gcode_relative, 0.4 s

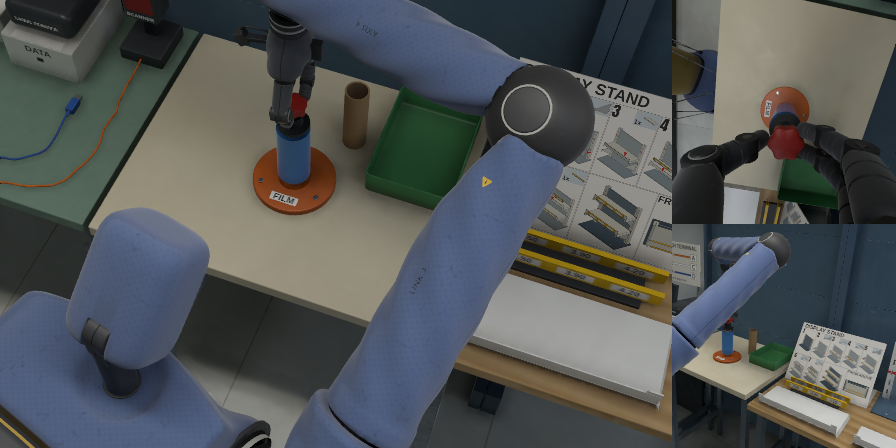R 605 203 218, 0 0 -100, 91 42 0, 35, tips 0 -30 176, 15 26 178, -15 29 178. Camera -167 -453 1445, 44 31 -84, 61 -79 2

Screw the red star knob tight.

G91 G1 X-0.5 Y-0.1 Z0.0 A0.1 B-0.2 C-5.9 S52.6
M100 (thumb) 0.0 -8.9 0.4
M100 (index) 0.0 12.9 0.4
M100 (middle) 0.0 8.3 0.2
